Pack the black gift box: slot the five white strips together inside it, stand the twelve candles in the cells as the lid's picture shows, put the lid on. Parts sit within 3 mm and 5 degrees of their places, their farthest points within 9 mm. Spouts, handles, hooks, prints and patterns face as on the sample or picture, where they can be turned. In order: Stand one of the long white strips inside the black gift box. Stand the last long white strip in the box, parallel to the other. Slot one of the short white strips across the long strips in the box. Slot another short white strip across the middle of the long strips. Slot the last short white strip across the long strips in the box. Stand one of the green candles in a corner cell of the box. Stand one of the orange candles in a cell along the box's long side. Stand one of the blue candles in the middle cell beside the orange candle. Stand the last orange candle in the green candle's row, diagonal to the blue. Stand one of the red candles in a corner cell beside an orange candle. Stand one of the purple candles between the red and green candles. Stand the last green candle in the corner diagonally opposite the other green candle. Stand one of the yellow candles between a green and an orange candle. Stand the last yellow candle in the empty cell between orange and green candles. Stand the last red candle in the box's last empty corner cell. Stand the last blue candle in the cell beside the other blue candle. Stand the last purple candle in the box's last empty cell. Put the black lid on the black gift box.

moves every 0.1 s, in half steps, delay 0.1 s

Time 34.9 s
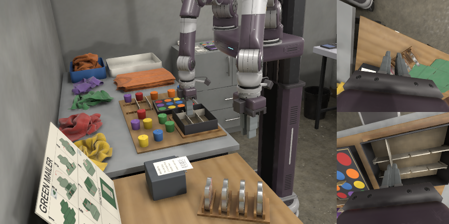C524 R508651577500600500526500403001e522527597 L550623469501600500545500411016e563507506

R501510502
hold
R501502502
hold
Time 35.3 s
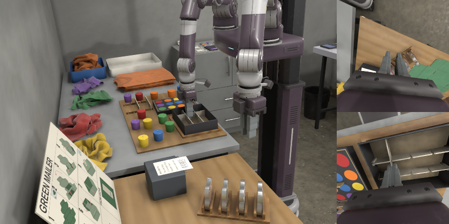C524 R508652577500600500526500403001e522529597 L551623469501600500545500411016e563507506

hold
R503506501
R503510501
hold
hold
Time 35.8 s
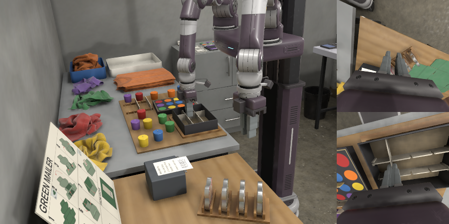C524 R508652577500600500526500403001e522529597 L551623470501600500545500411016e563507506

R501510502500500500515
hold
hold
hold
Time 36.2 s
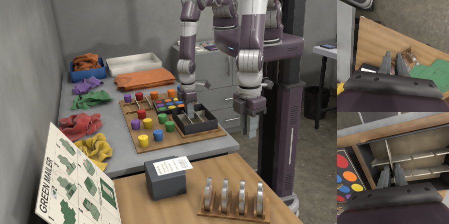C524 R508654577500600501526501403016e522531597 L550623469501600500545500411016e563507506

hold
R503496503
hold
hold
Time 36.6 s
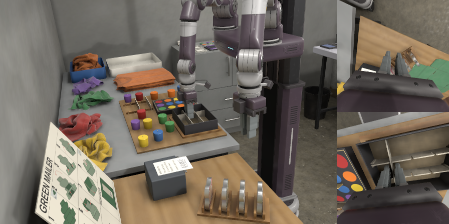C524 R508654577500600500526500403016e522531597 L551623470501600500545500411016e563507506

hold
R501478502500500500504
R499456504500498500500
R486442514500492500500
R467440527500482500500
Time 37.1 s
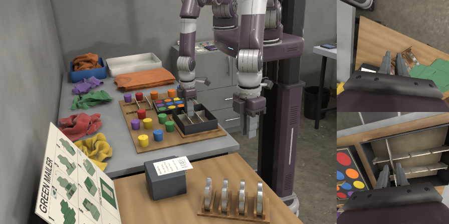C524 R508649577500600500526500404020e522526598 L550623469501600500545500411016e563507506

R445456541500466500500
R426476554500452500500
R418490561500442500500
R418498563500436500500
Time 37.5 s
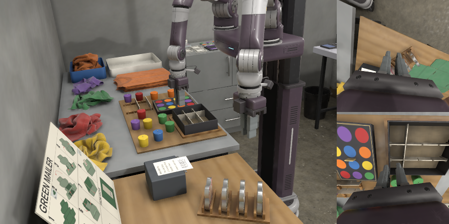C524 R497640585500600500549500413020e515518606 L550623469501600500545500411016e563507506

R420500561500432500500
R423500557500434500500
R423498557501434502500
R423498559501432502500
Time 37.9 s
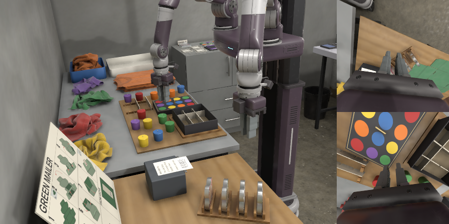C524 R479639598501600499584499446020e504520617 L550623469501600500545500411016e564507506

R422500560501432502500
R418502561501434502500
R416504562501438502500
R420506561501446502500
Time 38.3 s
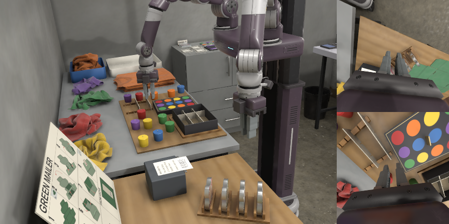C524 R462639610501600500600499494020e495524627 L550623469501600500545500411016e564507506

R433510551501460502500
R455512535501476502500
R477508519
R493502509
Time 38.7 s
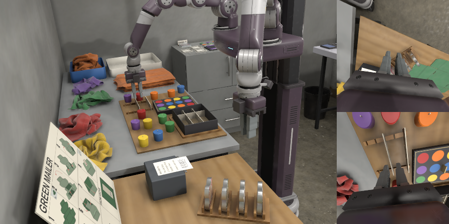C524 R447642621501600500597499524020e489531635 L550623470501600500545500411016e564507506

R499498503
R501498502500498500500
hold
hold
